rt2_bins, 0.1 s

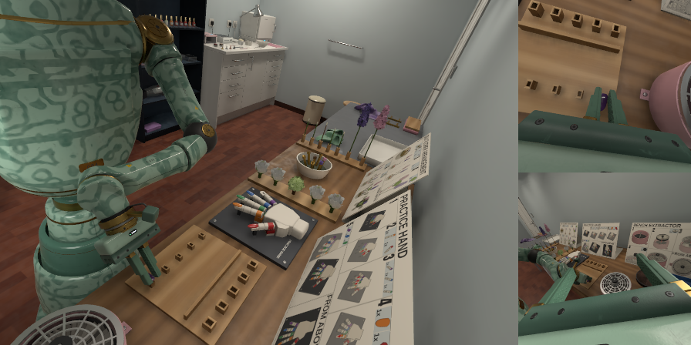R 370 -356 361, 69 70 -20, 72 -70 5, 110. L 465 -47 43, 58 9 -81, 15 -99 0, 13. Base. Camera 802 -255 572, -44 73 -53, 78 60 18

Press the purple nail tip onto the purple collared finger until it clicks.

0 128 128 128 128 128 128 0 128 131 140 128 128 128 255 128 128 128
